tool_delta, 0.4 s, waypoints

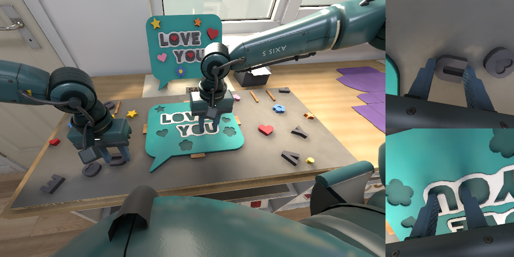R 49 358 331, 0 100 1, -99 0 -13, 32. L -202 357 220, -1 100 -1, -99 -1 -10, 39. Base. Head -16 48. Camera 391, 0 74 67, 100 0 0

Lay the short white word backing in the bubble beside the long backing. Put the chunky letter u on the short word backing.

R494487481501501500516 L497490476500499499492 B499500500 E504495
